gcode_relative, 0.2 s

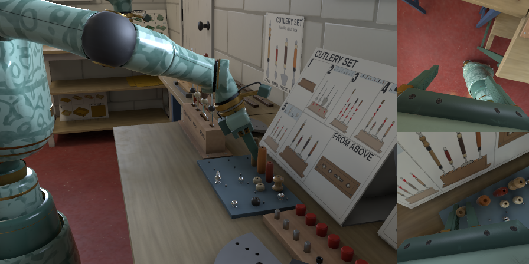R 637 -313 43, 45 -11 -88, -25 -97 -1, 16. L 387 317 190, 0 0 -100, 0 -100 0, 110. Base. Camera 295 -1134 402, 22 92 -33, 97 -24 -1

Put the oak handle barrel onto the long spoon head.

T1 G91 G1 X-0.3 Y0.1 Z1.7 A0.0 B0.0 C0.0 S0.3
